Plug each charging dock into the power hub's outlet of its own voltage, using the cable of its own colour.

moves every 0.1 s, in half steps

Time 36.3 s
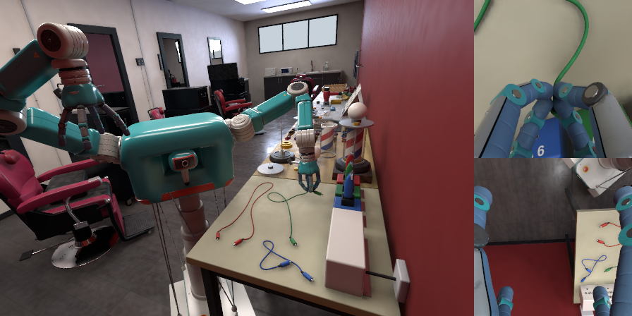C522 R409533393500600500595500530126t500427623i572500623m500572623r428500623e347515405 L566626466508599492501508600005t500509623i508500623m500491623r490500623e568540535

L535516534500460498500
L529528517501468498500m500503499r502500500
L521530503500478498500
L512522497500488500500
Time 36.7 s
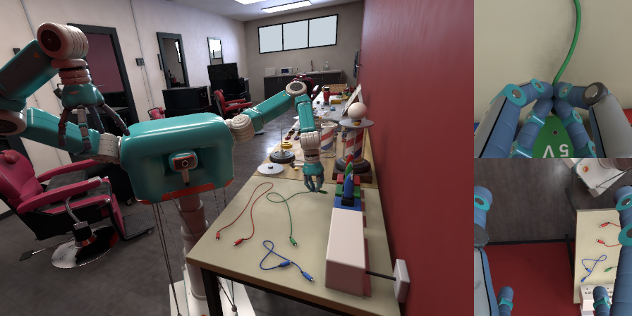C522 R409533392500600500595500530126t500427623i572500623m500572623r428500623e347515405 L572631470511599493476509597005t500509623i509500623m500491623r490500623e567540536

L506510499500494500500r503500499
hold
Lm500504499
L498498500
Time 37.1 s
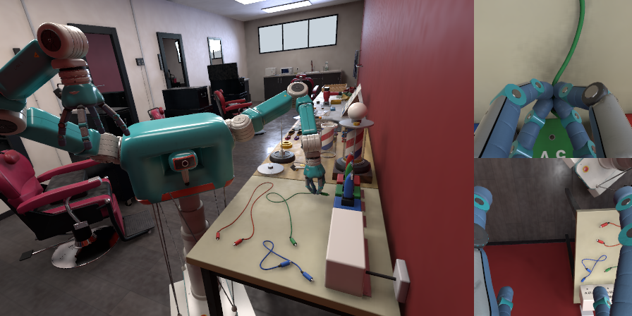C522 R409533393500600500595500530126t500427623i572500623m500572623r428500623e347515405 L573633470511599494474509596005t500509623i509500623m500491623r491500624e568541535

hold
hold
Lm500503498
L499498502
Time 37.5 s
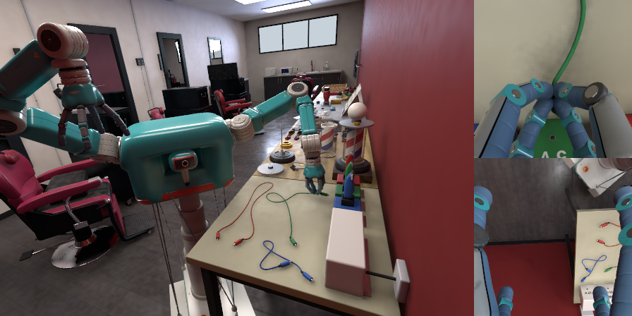C522 R409533393500600500595500530126t500427623i572500623m500572623r428500623e347515405 L573633470511599494474509596005t500509623i509500623m500491624r491500624e568541535

L497506503503500503500r503500498
L493512504503500505500
L491516504504500507500
L489518505504500507500
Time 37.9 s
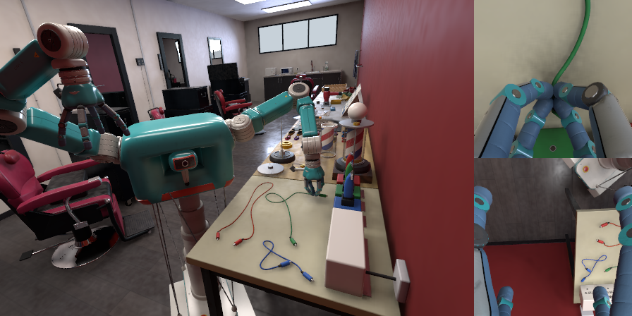C522 R409533393500600500595500530126t500427623i572500623m500572623r428500623e347515405 L571635471507600496473506596005t500509623i509500623m500491623r491500623e569542533

L491516504504500507500
L493512504503500505500t500506501i507500501m500496498r496500499
L495506503501502504500t500511500i513500500m500489497r489500498
Li512500500m500487497r487500498
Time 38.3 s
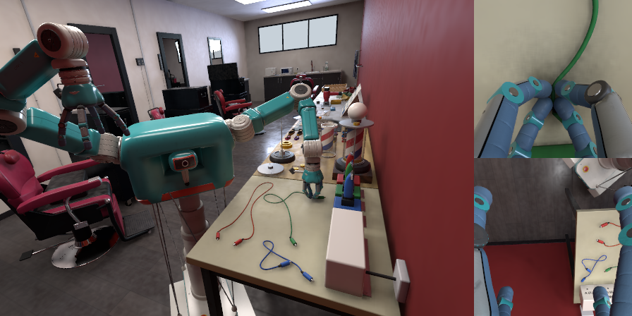C522 R409533393500600500595500530126t500427623i572500623m500572623r428500623e347515405 L570639471503600498474503597012t500514623i513500623m500489622r488500622e570542531

L500498502500500500500i508500500m500490500r490500500
Lm500495502r495500501
L500498500t500501500m500498503r499500502
L500492500t500507500i506500500m500494502r494500501
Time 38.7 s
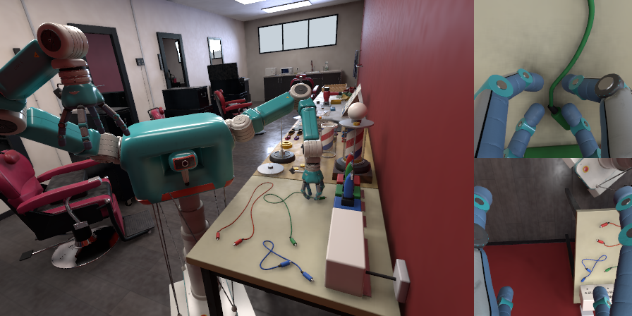C522 R409533393500600500595500530126t500427623i572500623m500572623r428500623e347515405 L570639471503600498474502597028t500520623i521500623m500479622r479500622e570542531

L500476500
L500462500
L498456500
L498462500
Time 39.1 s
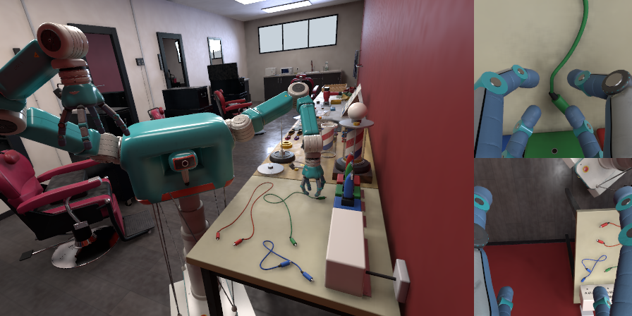C522 R409533393500600500595500530126t500427623i572500623m500572623r428500623e347515405 L570632471503600498474503596040t500527623i526500623m500474623r474500623e568541535

L500478500
hold
hold
hold
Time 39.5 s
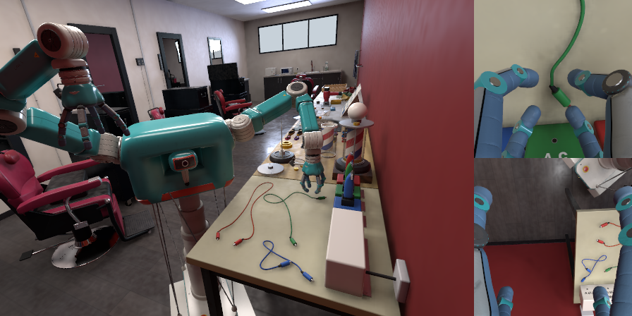C522 R409533393500600500595500530126t500427623i572500623m500572623r428500623e347515405 L570630471503600498474503597040t500527623i526500623m500473623r473500623e567540536

L500502500500490500500
L501506498500478500500
L503508497500470500500
L505508497500468500500
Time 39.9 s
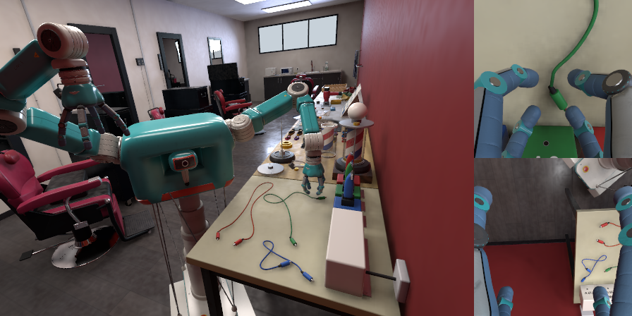C522 R409533393500600500595500530126t500427623i572500623m500572623r428500623e347515405 L570631471503600499458502591040t500527623i526500623m500473623r473500623e568541534

L503508495500466500500
L503510495500466500500
L505510495500466500500
L505510495500466500500
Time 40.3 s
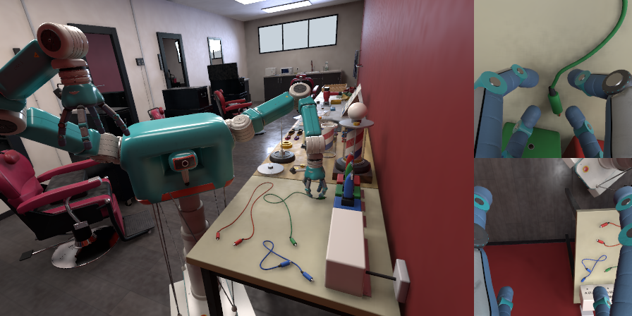C522 R409533393500600500595500530126t500427623i572500623m500572623r428500623e347515405 L571634470503600500438502579040t500527623i526500623m500473623r473500623e570542532

L505510495500466498500
L505510497500468498500
L503514497500474500500
L501520498500482500500
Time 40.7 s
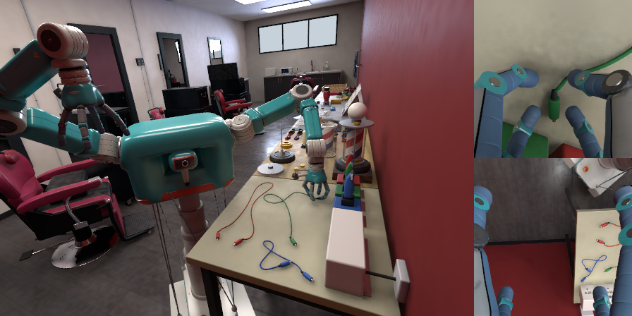C522 R409533393500600500595500530126t500427623i572500623m500572623r428500623e347515405 L572637468503600500421503561040t500527623i526500623m500473623r473500623e571543529

L502520500500490500500
L500518502
L499510502
Lt500497501i497500501m500504500r503500501
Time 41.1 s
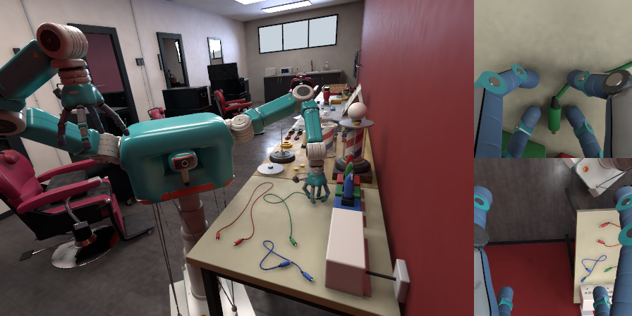C522 R408533393500600500595500530126t500427623i572500623m500572623r428500623e347515405 L572640468503600500419503559040t500526622i526500622m500473623r473500623e572544527

Lt500497501m500505500r504500501
L500506502t500496501i497500501m500505500r504500500
Lt500495500i496500500m500505500r506500500
Lt500495500i495500500m500505500r506500500
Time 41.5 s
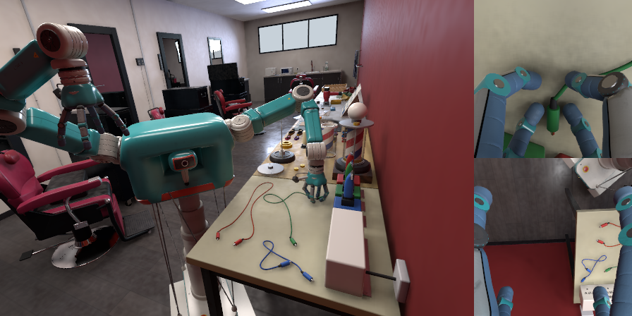C522 R408533393500600500595500530126t500427623i572500623m500572623r428500623e347515405 L572640468503600500419502559031t500524623i523500623m500479623r478500623e572544527

Lt500494500m500505500r506500500
Li496500501m500506500r506500500
Lt500494499i495500500m500506499r506500499
Lt500493500i495500500m500506500r506500500
